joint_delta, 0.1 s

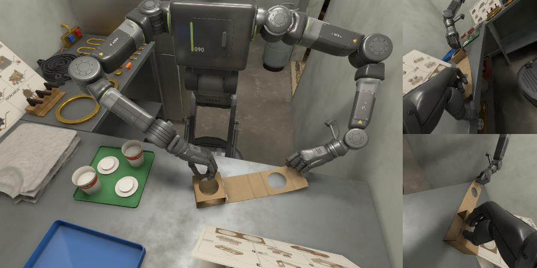R joints 78 28 -100 92 104 -33 -64, 451 30 71, 30 18 -93, -31 95 8, 16, tips 15 32 124, 21 62 126, 4 62 125, -13 63 122, -28 65 109. L joints 45 81 -82 89 -24 49 68, 340 369 14, 10 -29 -95, -30 90 -31, 29, tips 16 -16 107, 16 -78 107, 6 -44 75, -10 -40 66, -21 -39 59. Torso joints 342. Base. Camera 851 85 763, -64 -10 -76, -15 99 0

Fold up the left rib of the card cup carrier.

R492498501495504500492498t504502500m500500500r500500500l500500500 L514490495519458472544501t500500500i500500500m500501500r500500500l500500500
